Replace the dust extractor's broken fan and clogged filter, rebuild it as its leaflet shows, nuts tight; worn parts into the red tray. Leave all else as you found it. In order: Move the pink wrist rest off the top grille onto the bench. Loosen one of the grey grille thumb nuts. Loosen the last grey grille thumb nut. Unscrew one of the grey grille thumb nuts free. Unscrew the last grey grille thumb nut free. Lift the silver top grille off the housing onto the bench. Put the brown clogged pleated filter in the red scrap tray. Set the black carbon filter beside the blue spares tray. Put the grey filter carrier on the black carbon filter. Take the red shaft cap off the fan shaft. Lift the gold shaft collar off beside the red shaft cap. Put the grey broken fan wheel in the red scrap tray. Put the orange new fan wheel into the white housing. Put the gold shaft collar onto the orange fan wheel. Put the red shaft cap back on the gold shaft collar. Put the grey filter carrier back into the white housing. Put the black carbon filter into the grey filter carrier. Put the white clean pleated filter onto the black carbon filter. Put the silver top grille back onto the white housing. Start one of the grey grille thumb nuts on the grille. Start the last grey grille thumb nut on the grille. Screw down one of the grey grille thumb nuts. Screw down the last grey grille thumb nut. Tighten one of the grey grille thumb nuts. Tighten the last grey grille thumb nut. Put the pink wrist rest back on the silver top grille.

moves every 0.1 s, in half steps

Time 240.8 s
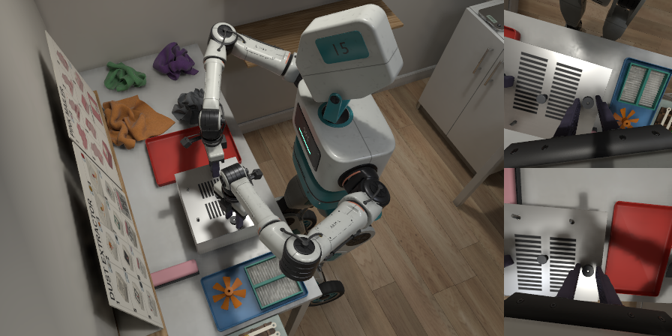C557 R472816458500600500482500598036e478736532 L490816410500600500562500422037e529735347

R500500500500616500500 L500500500500614500500
R500500500500616500500 L500500500500614500500
R500500500500616500500e505480495 L500502500500616500500e498512498
R500500500500608498463 L500502500500608500463
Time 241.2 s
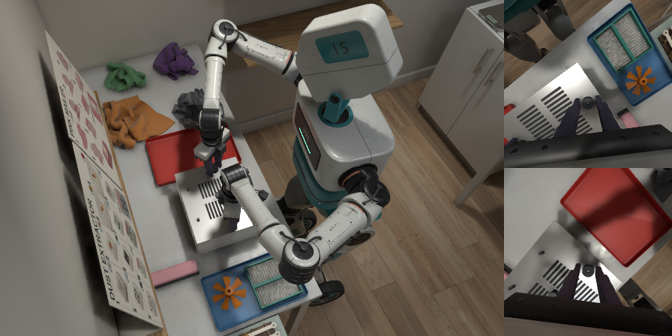C557 R472816458500600500565500576036e479732531 L490816410500600500479500402037e529738346

R502500500500566498500 L500500500500566500500
L500500500500522500500
R500500500
hold
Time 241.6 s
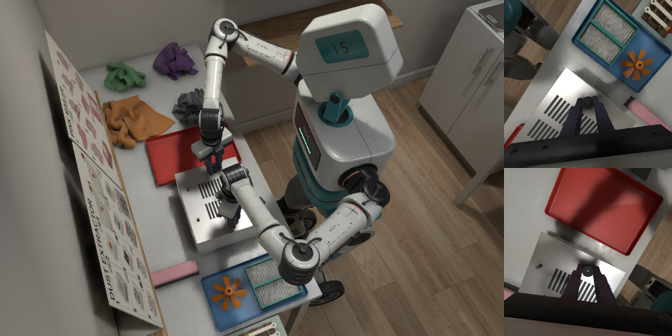C557 R472816458500600500578500562027e479731531 L490816410500600500461500408025e529739346

R500500500500500500500
R500500500500492500500 L500500500500492500500
R500500500500450500500 L500500500500450500500
R500500500500406500500 L500500500500406500500e501486504
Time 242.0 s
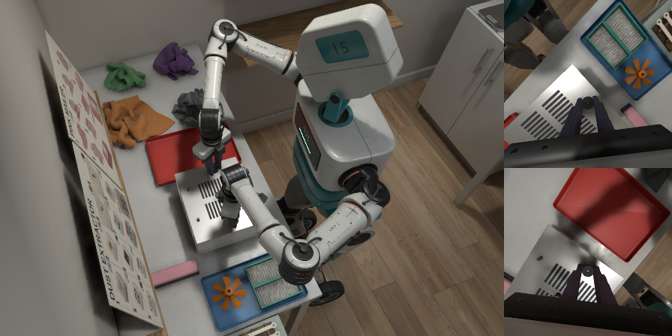C557 R472816458500600500559500581026e479732531 L490816410500600500487500401025e529739346

R500500500500388502500 L500500500500388500500
R500500500500386502500e497512504 L500500500500384500500
R500500500498384500500 L500500500500384500500e501482506
R500500500498384500500 L500500500500384500500
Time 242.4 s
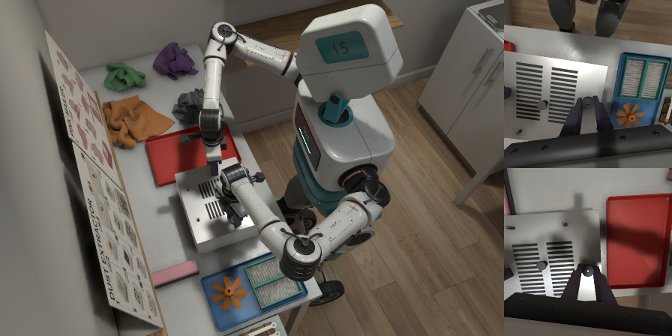C557 R472816458500600500475500597026e478735532 L490816410500600500569500427025e529735347

R500500500498384500500 L500500500500384500500
R500500500498384500500 L500500500500384500500e503480506
R500500500498384500500 L500500500500384500500
R500500500498384500500e498512502 L500500500500386500500
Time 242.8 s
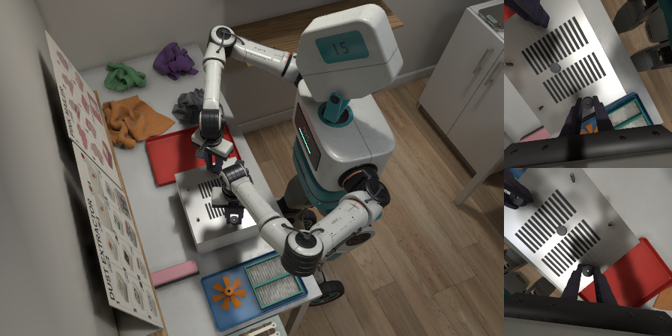C557 R472816458500600500409500540026e477739532 L490816410500600500600500508025e530731348

R500500500498386500500 L500500500500386500500
R500500500498386500500 L500500500500384500500e503478510
R500500500500384500500 L500500500500384500500
R500500500500384500500e498510500 L500500500500384500500
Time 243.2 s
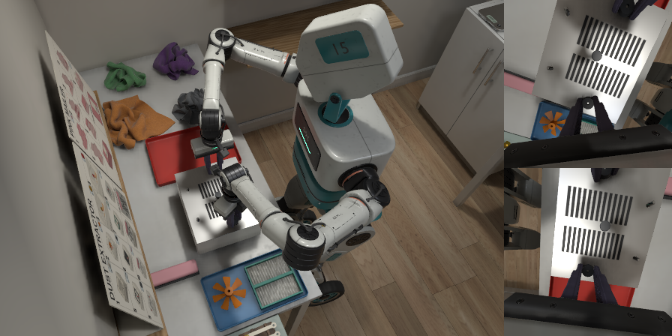C557 R472816458500600500411500454026e477742533 L490816410500600500556500583025e531727350

R500500500500384500500 L500500500500384500500
R500500500500384500500 L500498500500384500500e504474515
R500500500500384500500 L502500500500384500500
R500500500500384500500e499504504 L502500500500384500500
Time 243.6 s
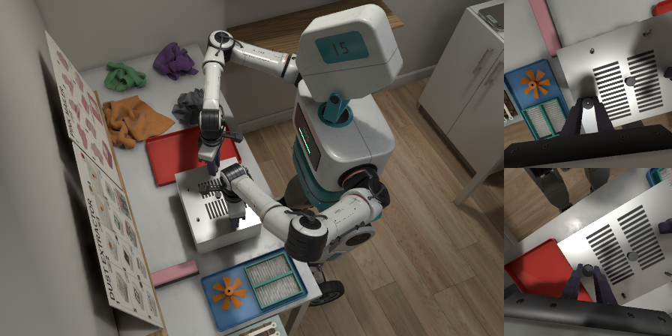C557 R472816458500600500480500402026e476744533 L490816410500600500470500595025e531722353

R500500500500384500500 L502500500500386500500
R500500500500384500500 L500498500500386500500e505470521
R500500500498384500500 L500498500500384500500
R500500500498392500510 L500498502500392500512
